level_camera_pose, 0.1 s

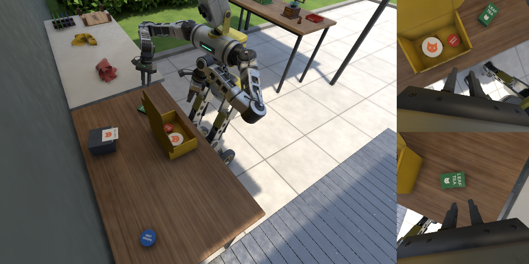R -296 718 969, -13 94 -32, -92 0 38, 26. L -32 653 771, -33 94 3, 9 0 100, 26. Base. Camera 853, 1 77 64, 100 -2 0
R426680492487594468408500538026 L492663443467594503509500600026 B500500500

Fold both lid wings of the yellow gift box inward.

R426677486491594466403501526026 L491661434469595504517502598026
